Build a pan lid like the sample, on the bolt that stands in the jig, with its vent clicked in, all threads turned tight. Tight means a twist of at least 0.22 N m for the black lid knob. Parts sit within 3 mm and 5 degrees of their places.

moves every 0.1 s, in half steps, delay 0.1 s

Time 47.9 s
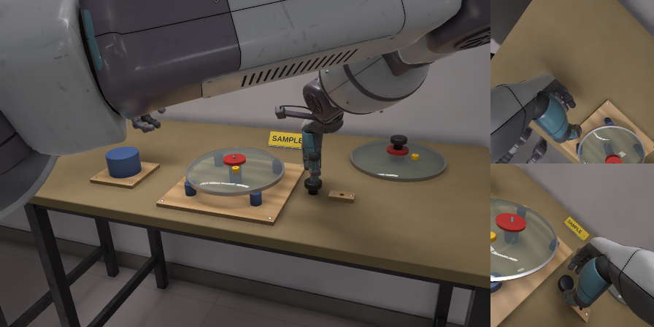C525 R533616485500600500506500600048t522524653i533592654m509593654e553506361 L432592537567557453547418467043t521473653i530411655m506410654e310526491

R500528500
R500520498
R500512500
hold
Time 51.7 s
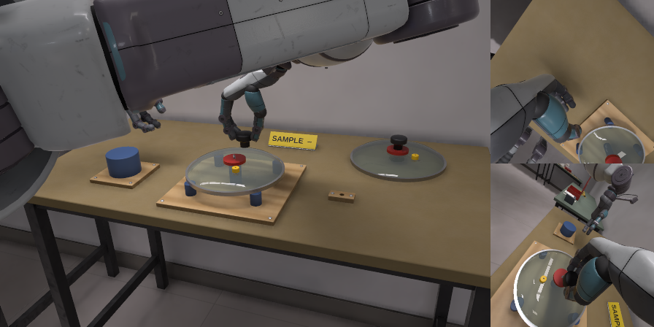C525 R490593497500600501410500544034t521531653i534585654m509586654e546509386 L432592537567557453547418467043t521473653i530411655m506410654e310526491

R477516508500472500500
R487516505500482502500
R494512501500492500500
hold
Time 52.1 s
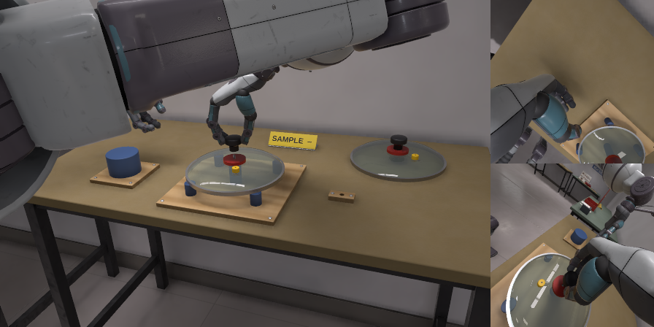C525 R485596498500600500404500527034t521531653i534585654m509586654e543512392 L432592537567557453547418467043t521473653i530411655m506410654e310526491

R500498500500500500500
hold
hold
hold
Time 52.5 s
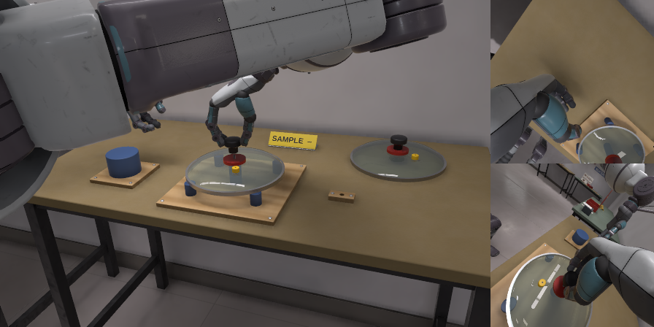C525 R485596498500600500404500527034t521531653i534585654m509586654e543512392 L432592537567557453547418467043t521473653i530411655m506410654e310526491

Rt503517496
hold
hold
R502502500
R504504497
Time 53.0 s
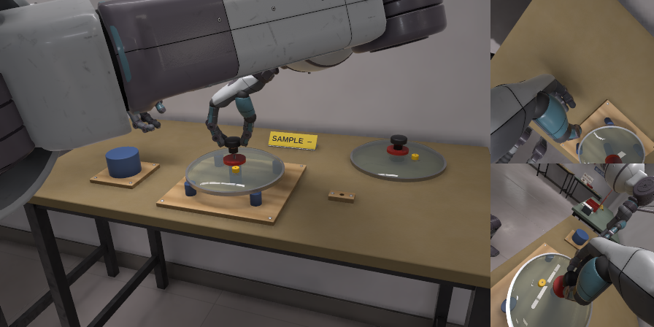C525 R485596498500600500404500527034t522530653i534585654m509585654e543512392 L432592537567557453547418467043t521473653i530411655m506410654e310526491

R502508498
R500508500
R500510500
R500510500
